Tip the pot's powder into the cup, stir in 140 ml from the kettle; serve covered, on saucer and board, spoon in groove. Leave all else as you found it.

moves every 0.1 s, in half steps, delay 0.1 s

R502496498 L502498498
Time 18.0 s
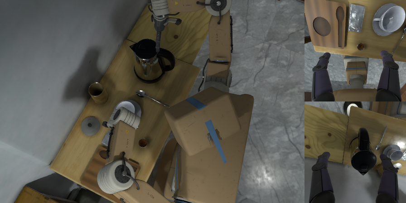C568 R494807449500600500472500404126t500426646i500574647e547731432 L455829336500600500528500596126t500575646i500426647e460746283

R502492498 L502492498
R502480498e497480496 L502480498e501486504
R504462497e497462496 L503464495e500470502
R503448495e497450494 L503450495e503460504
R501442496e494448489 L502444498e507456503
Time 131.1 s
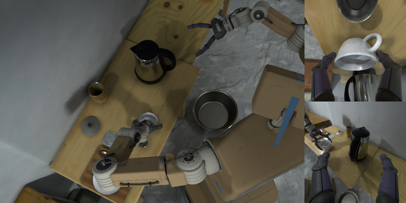C568 R530812445411542483481500598126t500426646i500574647e636782422 L474869365510588546402500521102t500561647i500443647e447776290

Lt500497500i500504500
Lt500497500i500505500
Lt500496500i500505500
Lt500496500i500505500
Lt500497500i500505500
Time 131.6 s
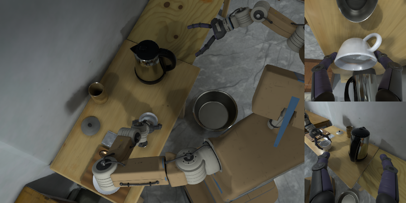C568 R530812445411542483481500598126t500426646i500574647e636782422 L474869365510588546402500521092t500556646i500448647e447776290

Lt500497500i500505500
Lt500497500i500505500
Lt500496500i500501500
Lt500496500
Lt500499500
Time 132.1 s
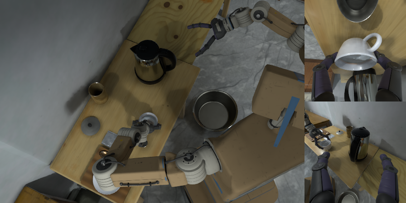C568 R530812445411542483481500598126t500426646i500574647e636782422 L474869365510588546402500521082t500551646i500453647e447776290

Lt500496500i500509500
Lt500490500i500518499
Lt500486500i500523498
hold
L502486500t500486499i500523497
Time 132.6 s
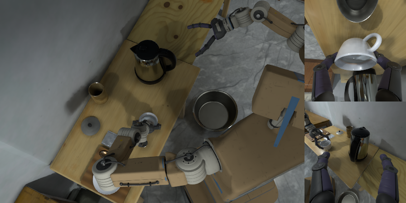C568 R530812445411542483481500598126t500426646i500574647e636782422 L474869365510588546402500521078t500549646i500454647e447776290

L502476500
L502468500
L502470498
L502478498
hold
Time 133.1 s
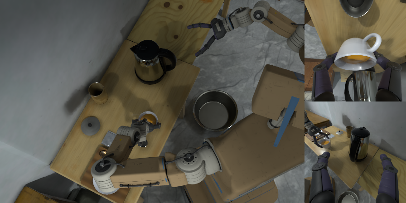C568 R530812445411542483481500598126t500426646i500574647e636782422 L474864365510588546402500521078t500548646i500454647e447774288

hold
hold
hold
hold
L502492500
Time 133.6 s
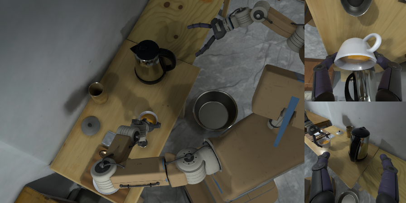C568 R530812445411542483481500598126t500426646i500574647e636782422 L474863365510588546402500521078t500548646i500454647e447774288

L502472500
L499450496
L487444476500494500500
L473452454500488500500
L459470435500484500500
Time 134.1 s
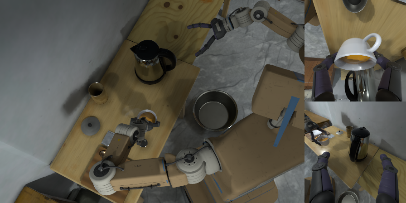C568 R530812445411542483481500598126t500426646i500574647e636782422 L473856363509588546402500519078t500548646i500454647e447770284

L451486424500482500500
L448494420500480500500
L446496419500480500500
L446498419500480500500e533480428
L446496419500480500500e536482432
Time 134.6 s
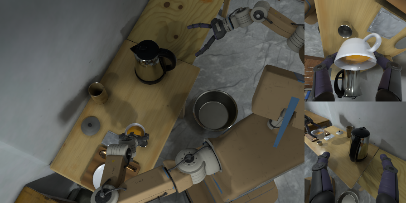C568 R530812445411542483481500598126t500426646i500574647e636782422 L459852344501588547400500503078t500548646i500454647e452763263

L448496420500480500500e537484440
L446496419500480500500
L446498419498480500500
L448496420498480500500
L448496420500480502500
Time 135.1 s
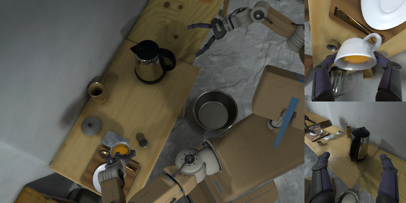C568 R530812445411542483481500598126t500426646i500574647e636782422 L444853323493588546401501484078t500548646i500454647e462758247

L448496418500478502500
L451500424500480500500e523500479
L454508431500482500500
L471524457498488502500
L487534476498494502500
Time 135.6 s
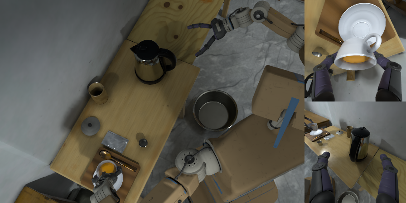C568 R530812445411542483481500598126t500426646i500574647e636783422 L429854303485588545406501467078t500548646i500454647e469756240

L497522493
L501506496
hold
hold
hold
